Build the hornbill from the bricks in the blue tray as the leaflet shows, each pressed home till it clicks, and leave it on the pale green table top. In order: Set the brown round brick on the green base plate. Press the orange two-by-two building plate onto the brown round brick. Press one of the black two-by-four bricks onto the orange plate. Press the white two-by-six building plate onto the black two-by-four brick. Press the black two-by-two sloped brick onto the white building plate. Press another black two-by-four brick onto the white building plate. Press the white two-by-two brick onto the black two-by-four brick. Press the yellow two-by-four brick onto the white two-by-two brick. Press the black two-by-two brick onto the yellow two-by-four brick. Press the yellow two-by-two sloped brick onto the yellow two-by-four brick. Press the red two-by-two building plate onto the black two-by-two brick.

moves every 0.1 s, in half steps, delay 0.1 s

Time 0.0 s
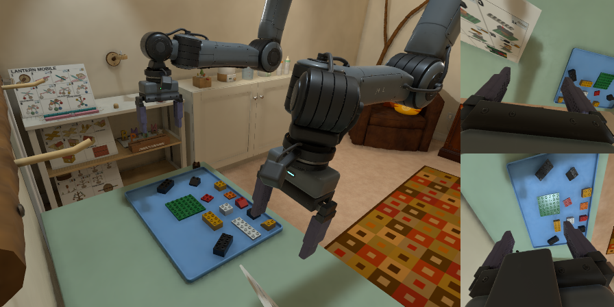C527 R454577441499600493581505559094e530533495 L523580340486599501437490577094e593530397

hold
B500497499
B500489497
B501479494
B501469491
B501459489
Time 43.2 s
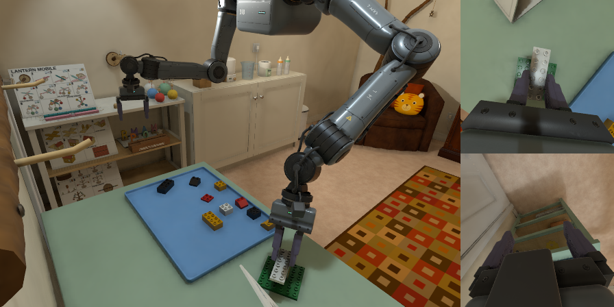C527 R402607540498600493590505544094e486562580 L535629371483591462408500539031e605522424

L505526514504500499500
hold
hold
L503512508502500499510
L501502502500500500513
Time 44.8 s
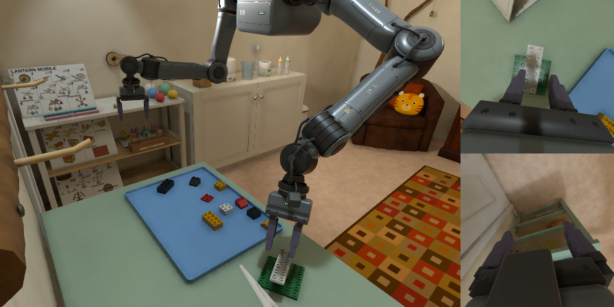C527 R402607540498600493590505544094e486563580 L532624375484591462408500539046e606521423

L445484586
L443488590500498500500e487542522
L441492589e482552529
L441496589e474554529
L441498589
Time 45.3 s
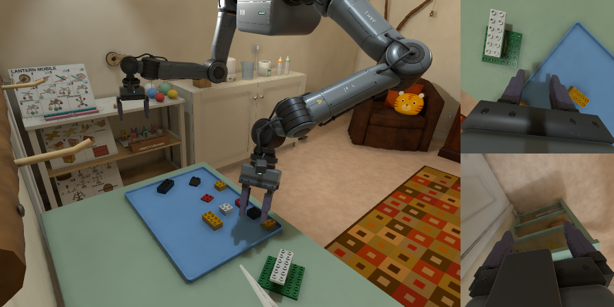C527 R402607540498600493590505544094e485563580 L517619399484591462408500539047e604529428

L441498589
L441500589
L443502590500498500500
L443504590
L441506589
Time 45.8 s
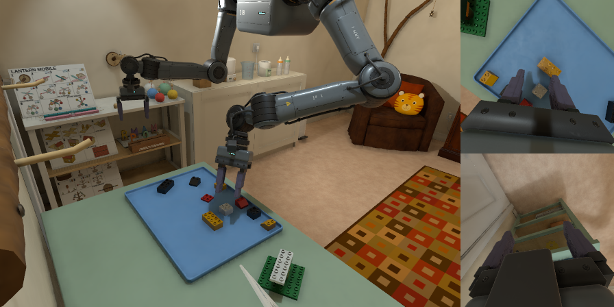C527 R402607540498600493590505544094e485563580 L501619424484591462407500538047e593542434

L441510589
L444512589
L444512589
L443518587
L443522587503498500500
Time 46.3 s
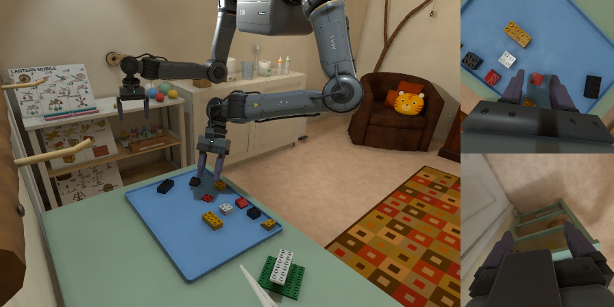C527 R402607540498600493590505544094e485563580 L485622449485591461407500538047e574551436

L448528581
L455536571
L471536544500500500500
L487530520
L496518505
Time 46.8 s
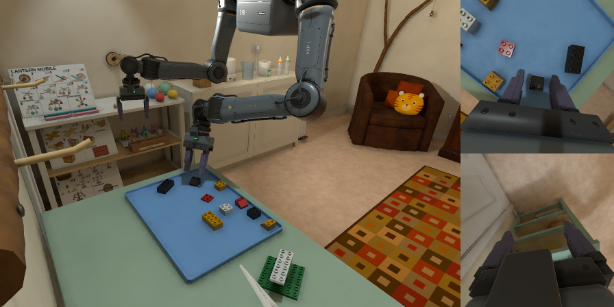C527 R402607540498600493590505544094e485563580 L472630469485591462407500537047e554556443

hold
hold
L500500500
L500502500
L501512502
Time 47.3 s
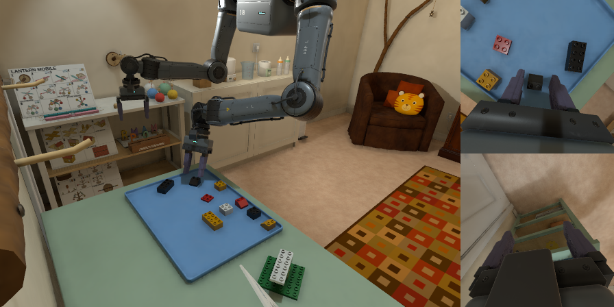C527 R402607540498600493590505544094e485563580 L472632470485591462407500537047e552556444

L501522502
L500528500
L500530500
L500526500
L500518500
